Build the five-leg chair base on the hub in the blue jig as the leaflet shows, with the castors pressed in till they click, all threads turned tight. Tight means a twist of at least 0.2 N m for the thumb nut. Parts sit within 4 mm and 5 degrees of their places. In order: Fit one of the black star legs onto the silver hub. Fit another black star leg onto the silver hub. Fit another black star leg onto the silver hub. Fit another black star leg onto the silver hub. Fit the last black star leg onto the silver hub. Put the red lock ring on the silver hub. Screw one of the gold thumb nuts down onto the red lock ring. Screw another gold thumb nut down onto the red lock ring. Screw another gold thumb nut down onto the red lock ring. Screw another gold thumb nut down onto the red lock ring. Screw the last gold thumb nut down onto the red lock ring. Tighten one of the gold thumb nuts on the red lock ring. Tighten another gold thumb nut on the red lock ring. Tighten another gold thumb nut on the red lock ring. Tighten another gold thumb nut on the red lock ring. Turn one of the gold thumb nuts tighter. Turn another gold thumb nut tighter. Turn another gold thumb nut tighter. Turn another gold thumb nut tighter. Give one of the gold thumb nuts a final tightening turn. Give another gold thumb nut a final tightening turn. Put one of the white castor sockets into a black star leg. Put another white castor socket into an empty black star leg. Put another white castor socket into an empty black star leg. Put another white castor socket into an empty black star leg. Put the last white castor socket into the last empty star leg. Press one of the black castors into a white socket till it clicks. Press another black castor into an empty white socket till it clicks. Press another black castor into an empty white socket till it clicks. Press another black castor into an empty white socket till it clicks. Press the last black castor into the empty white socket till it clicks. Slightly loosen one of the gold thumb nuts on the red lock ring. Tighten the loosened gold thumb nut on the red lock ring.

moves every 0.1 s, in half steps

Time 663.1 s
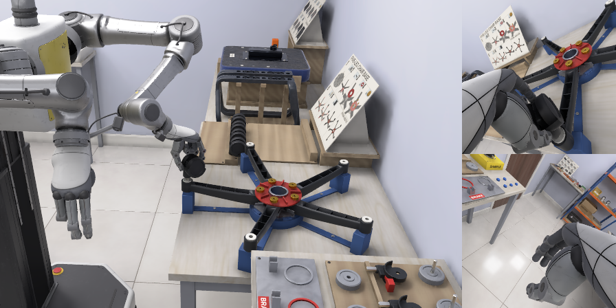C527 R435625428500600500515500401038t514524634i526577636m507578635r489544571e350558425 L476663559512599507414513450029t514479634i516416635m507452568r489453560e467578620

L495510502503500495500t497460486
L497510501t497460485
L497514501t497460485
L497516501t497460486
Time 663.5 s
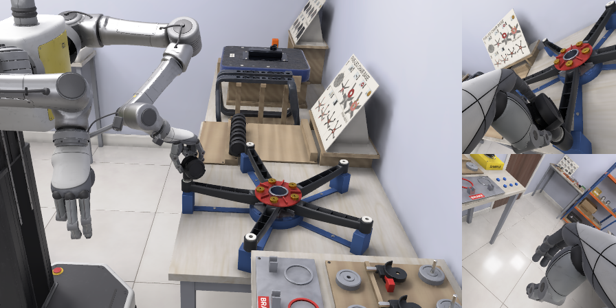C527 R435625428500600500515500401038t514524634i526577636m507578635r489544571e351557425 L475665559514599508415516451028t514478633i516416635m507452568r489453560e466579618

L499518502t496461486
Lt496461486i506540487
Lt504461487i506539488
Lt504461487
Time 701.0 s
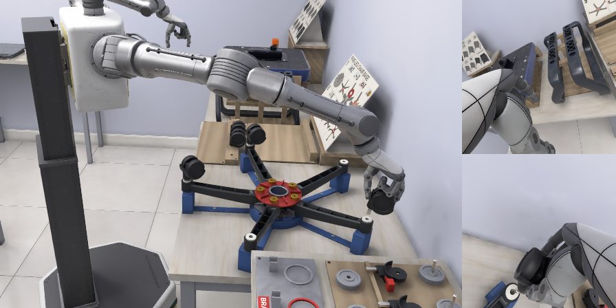C527 R607656507497600501593503463029t514521634i517583635m507548568r489546560e504574506 L445625777500600500408500461053t511496634i517402636m507453580r489456571e335558753

Rt504540486
Rt504539486
Rt504539486
Rt504539486
R496496503t504539487
Rt504539487
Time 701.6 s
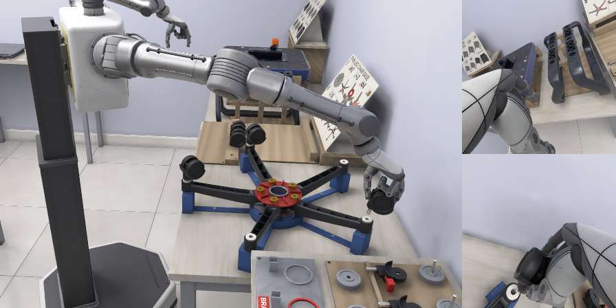C527 R607656508497600501593503463029t514521634i517583635m507548568r489546560e504574506 L445625777500600500408500461053t511496634i517402636m507453580r489456571e335558753

R496496503t504539487
Rt505539487
R497496501t505539486
Rt505539486
R497500501t505539487
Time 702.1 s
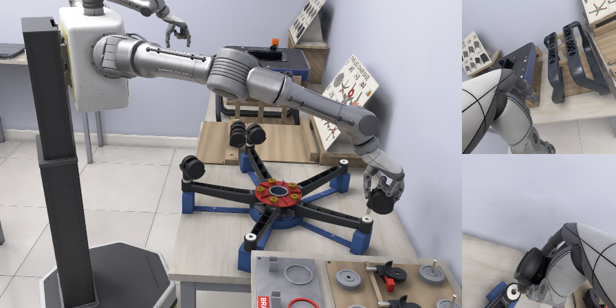C527 R607655508497600501593503463029t514521634i517583635m507548568r489546560e503574506 L445625777500600500408500461053t511496634i517402636m507453580r489456571e335558753

R497508501t505539487
R496512503501500503500t505539487
R496514500t505539486
R496512500500500500500t505540486
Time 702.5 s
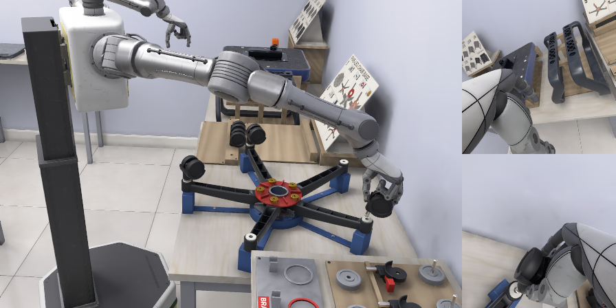C527 R607659508496600501593504463029t514521634i517583635m507548568r489546560e504576507 L445625777500600500408500461053t511496634i517402636m507453580r489456571e335558753

R497508501t505539487
R497502501t505539487
R500500500t505539487
Rt505540486
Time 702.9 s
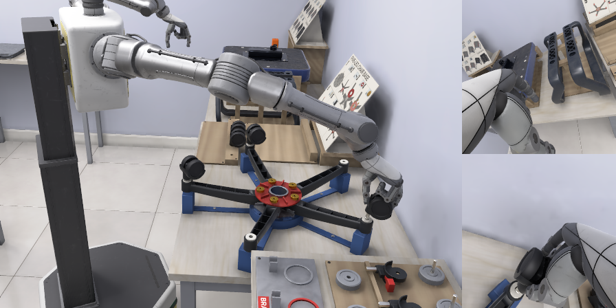C527 R607660508496600501593504463029t514521634i517583635m507548568r489546560e504577507 L445625777500600500408500461053t511496634i517402636m507453580r489456571e335558753

R501498498t505540486
R501498498t505539486
R501498498t505539487
R500500500t505539487
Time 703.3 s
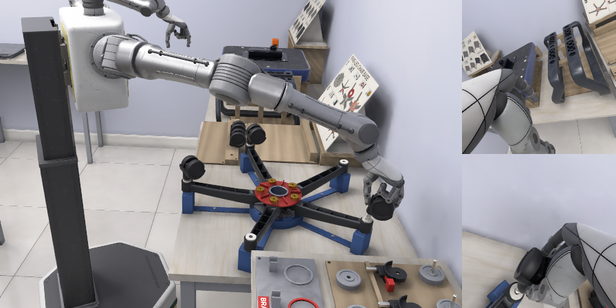C527 R608660507496600501593504463029t514521634i517583635m507548568r489546560e505578508 L445625777500600500408500461053t511496634i517402636m507453580r489456571e335558753

R497502501t505539486
Rt505540486
Rt505540486
Rt505539486
Rt505539486
Rt505539486
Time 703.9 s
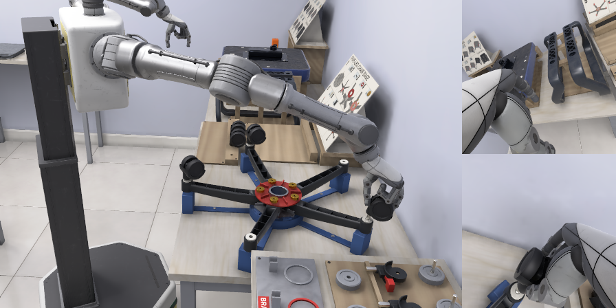C527 R608661508496600501593504463029t514521634i517583635m507548568r489546560e505578508 L445625777500600500408500461053t511496634i517402636m507453580r489456571e335558753

R496498500497500496500t505540486
R492498502496500491500t505540487
R489498503494500485500t505540487e496476495
R485500506494500483500t505540486e495468497
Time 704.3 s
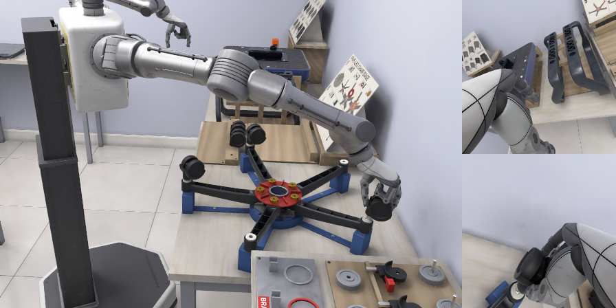C527 R607661508504600498593496463029t514521634i517583635m507548568r489546560e504575507 L445625777500600500408500461053t511496634i517402636m507453580r489456571e335558753

R485502506493500484500t505540486
R488506505494500485500t505540486
R489508503497500489500t505540486
R492508502498500495500t505540486
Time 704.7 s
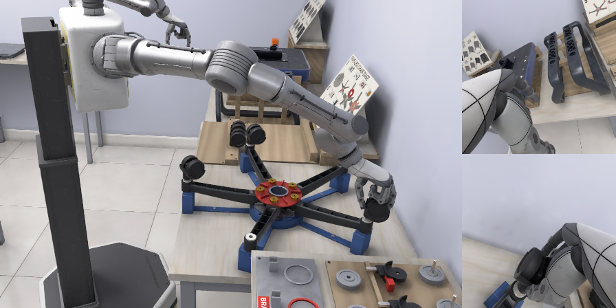C527 R605663509513599495592486464029t514521634i517583635m507548568r489546560e503570506 L445625777500600500408500461053t511496634i517402636m507453580r489456571e335558753

R495510502499500497500t505540486
R495512502t505540486
R496510500498500499500t505540486
R497516501t505539487
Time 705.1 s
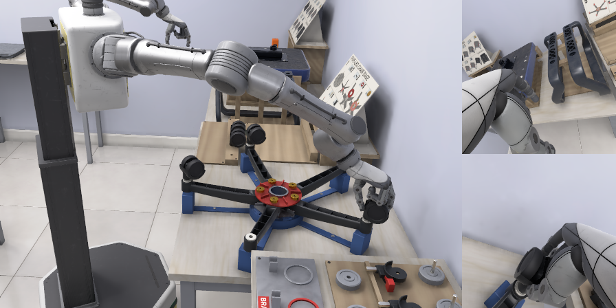C527 R605664509515599494592484464028t514521634i517584635m507548568r489546560e503570507 L445625777500600500408500461053t511496634i517402636m507453580r489456571e335558753

R497516501t505539487
Rt505539487
R498516499t505538487
Rt505538487
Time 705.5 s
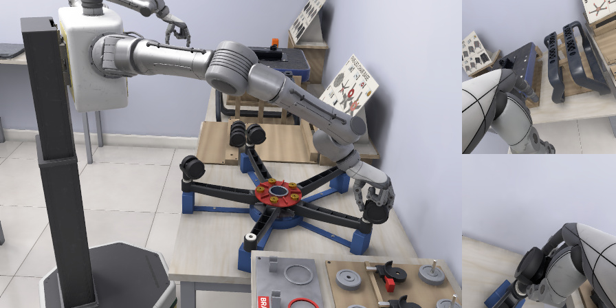C527 R605665509515599494592484464028t514522634i517584635m507548568r489546560e504571507 L445625778500600500408500461053t511496634i517402636m507453580r489456571e335558753

Rt505538487i504461488
R498510499t505538487
R498502499t505538487
R498494499t505538487
R497488501t505538487
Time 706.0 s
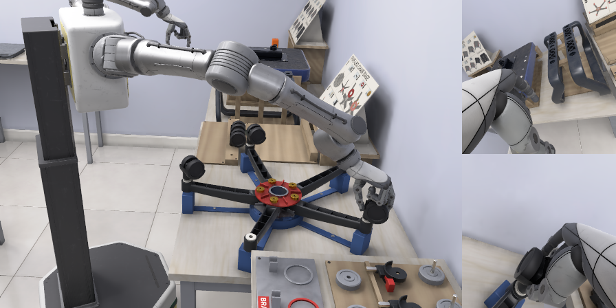C527 R605665509514599494592485464029t514521634i517584635m507548568r489546560e503570507 L445625777500600500408500461053t511496634i517402636m507453580r489456571e335558753

R497486501t505539487
Rt505539487
Rt505540487
Rt505540486
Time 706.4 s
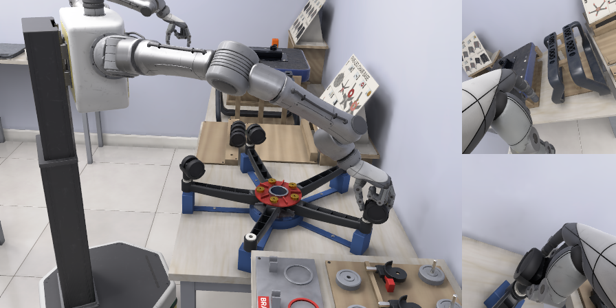C527 R605664509514599494592485464029t514520634i517583635m507548568r489546560e503570506 L445625777500600500408500461053t511496634i517402636m507453580r489456571e335558753

Rt505540486
R497490501t502521495i501480496
R496492500t500501500i500501500
R495494502t500499500
hold
R497496501i501500500
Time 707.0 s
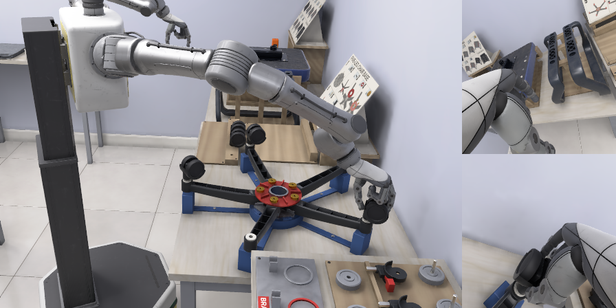C527 R605664509514599494592484464033t513518634i517586635m507548568r489546560e503570506 L445625777500600500408500461053t511496634i517402636m507453580r489456571e335558753

R497498501t500499500i501500500
R497498501t499496500i500504500m500500501r500500501
Rt499490500i499509500m500499506r500498505
R496484500t498490500i498512500m500498508r500497507
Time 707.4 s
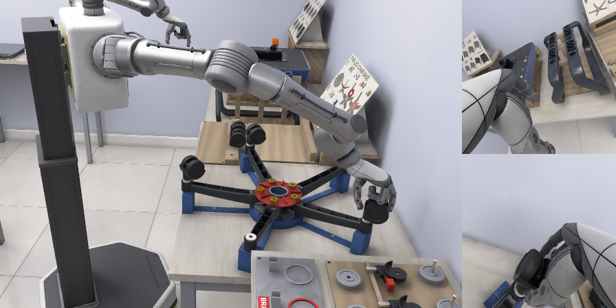C527 R605663509514599494592485464041t512512634i517592635m507548571r489545563e503570506 L445625777500600500408500461053t511496634i517402636m507453580r489456571e335558753

R496464500t499490500i499512500m500498508r500497507
R492440507t499494500i499507500m500500506r500499506
R485422524i500502500m500501504r500500504
R471426544500496500500i500499500m500501503
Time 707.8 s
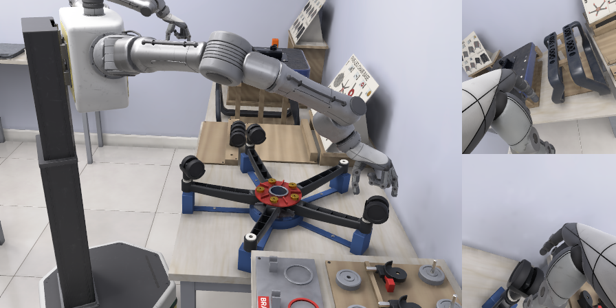C527 R603650512515599494592484464053t511504634i516601636m507547579r489543570e499564503 L445625777500600500408500461053t511496634i517402636m507453580r489456571e335558753

R456452572502494501500i500497500e482460492
R446478589501494503500r500500501
R442492596499494502500
R442498596499494502500
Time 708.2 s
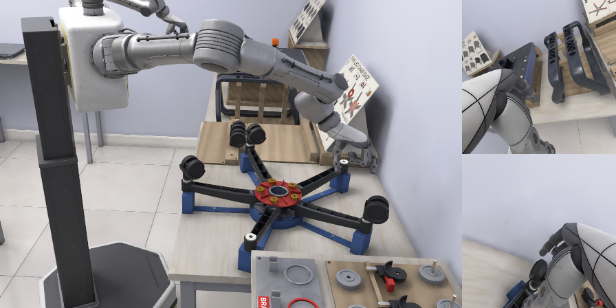C527 R592646530515599495593484468052t511504634i516598635m507547580r489543571e495557502 L445625777500600500408500461053t511496634i517402636m507453580r489456571e335558753

R440500597501494503500
R440500597501494503500
R440500597501494503500e517490523
R442500598501494503500e522488530
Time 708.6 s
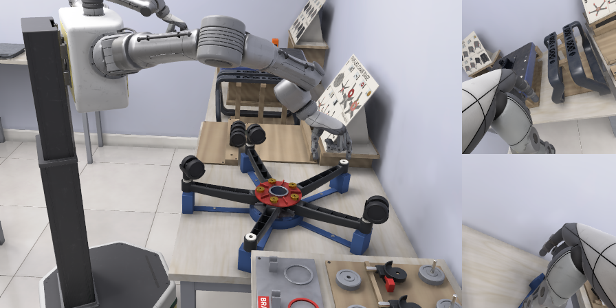C527 R579646551515599496595484472052t511504634i516598635m507547580r489543571e497555504 L445625777500600500408500461053t511496634i517402636m507453580r489456571e335558753

R442500598499494502500e526492532
R440502597499494502500e531494540
R440502597501492503500e532494545
R441500595501492503500e534496551
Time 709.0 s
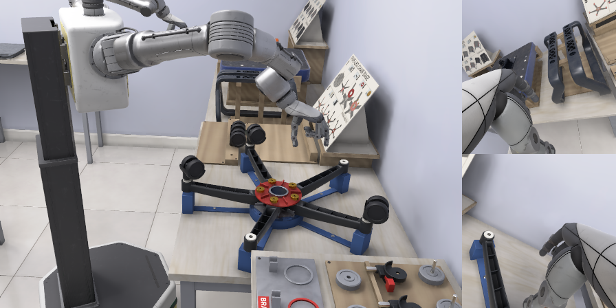C527 R567646572515599496596485477052t511504634i516598635m507547580r489543571e502553511 L445625778500600500408500461053t511496634i517402636m507453580r489456571e335558753

R441500595500494500500e537496557
R441500595500494500500
R441500595501494503500
R442500593501494503500
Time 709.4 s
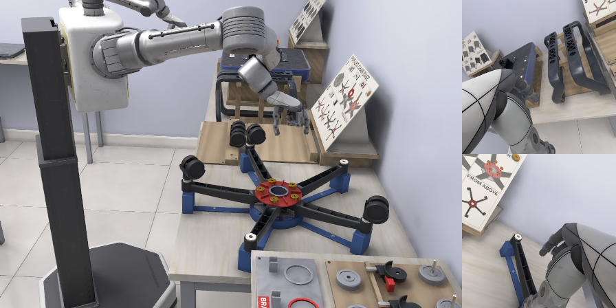C527 R556646590515599497597485481052t511504634i516598635m507547580r489543571e510552524 L445625778500600500408500461053t511496634i517402636m507453580r489456571e335558753

R442500593500494500500
R443500592500494500500
R442498593501492503500e529502596
R442498593501492503500
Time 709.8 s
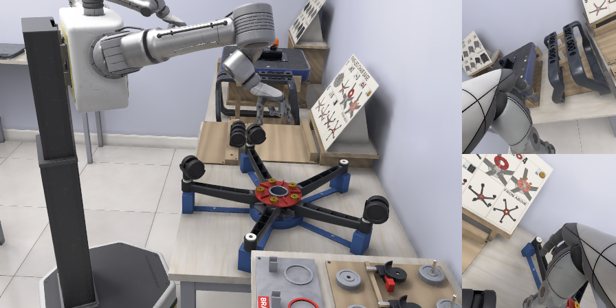C527 R542646613514599498598486486052t511504634i516598635m507547580r489543571e517553542 L445625778500600500408500461053t511496634i517402636m507453580r489456571e335558753

R443498594500494500500
R444500593500494500500
R443500592502494501500
R441500591502494501500
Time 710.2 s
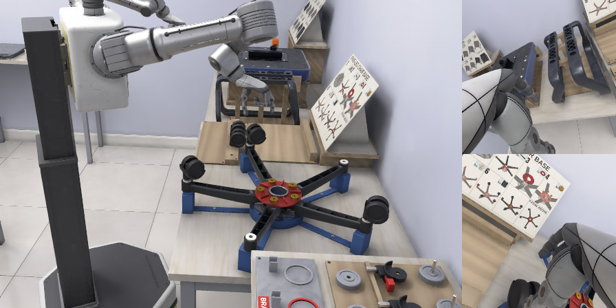C527 R530646634514599498598486490052t511504634i516598635m507547580r489543571e520555564 L445625778500600500408500461053t511496634i517402636m507453580r489456571e335558753

R443498592500492500500
R443500592500492500500
R444504590502494501500
R449518579502494501500
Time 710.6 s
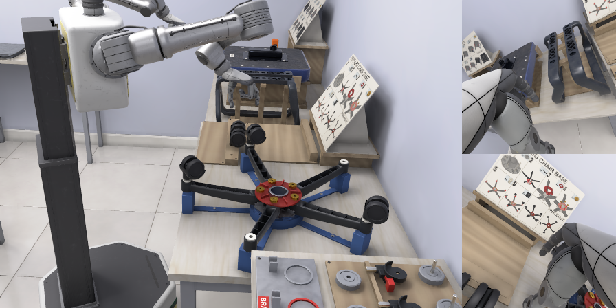C527 R518647654514599499599486495052t511504634i516598635m507547580r489543571e519558586 L445625778500600500408500461053t511496634i517402636m507453580r489456571e335558753

R462538561
R474554538500496500500
R486562517
R495564504
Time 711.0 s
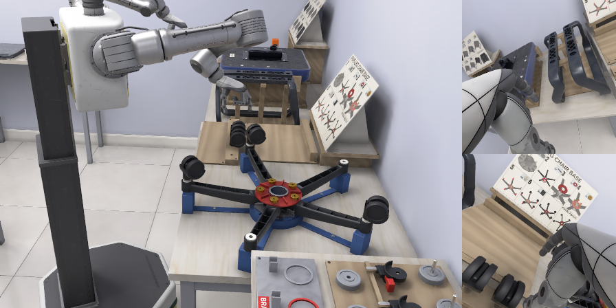C527 R513659662514599499599486497052t511504634i516598635m507547580r489543571e517567598 L445625778500600500408500461053t511496634i517402636m507453580r489456571e335558753

R499562497
R499554497
R496542498
R497526496
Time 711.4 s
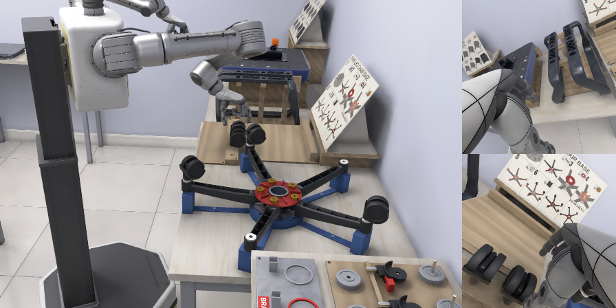C527 R513670662514599499599486497052t511504634i516598635m507547580r489543571e517575601 L445625778500600500408500461053t511496634i517402636m507453580r489456571e335558753

hold
R499500497
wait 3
R499498497
R500498496
hold
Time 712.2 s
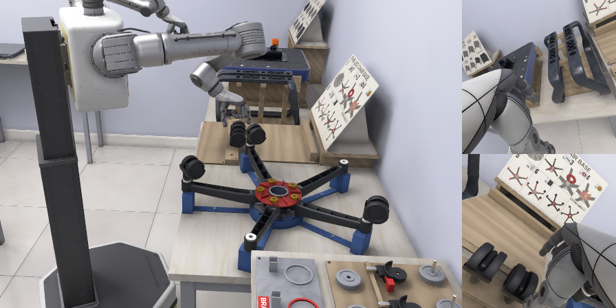C527 R513671662514599499599486497052t511504634i516598635m507547580r489543571e517576601 L445625778500600500408500461053t511496634i517402636m507453580r489456571e335558753

hold
hold
R499514497
R499530497502500501500
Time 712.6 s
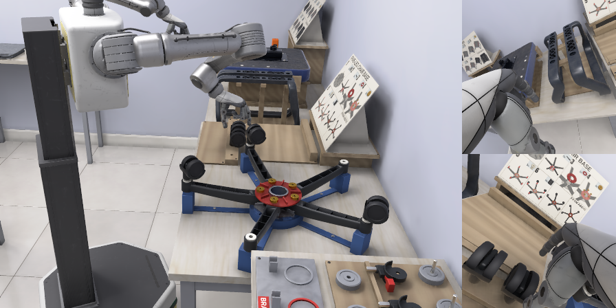C527 R513673662514599499599486497052t511504634i516598635m507547580r489543571e517577601 L445625778500600500408500461053t511496634i517402636m507453580r489456571e335558753

R497540496
R497540496
R499538497
R499536497
